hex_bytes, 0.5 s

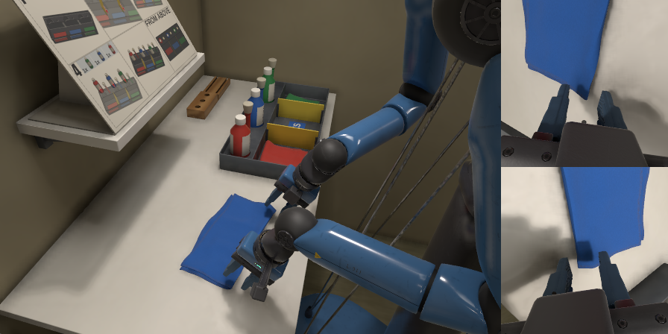R 87 664 688, -44 88 19, -80 -48 35, 36. L -6 663 472, -44 88 19, 81 48 -35, 38. Base. Camera 704, 2 62 79, 100 -3 0

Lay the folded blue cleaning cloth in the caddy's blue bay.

8189C5694AED84377079F81A6C164D51E7E67727A7800800800
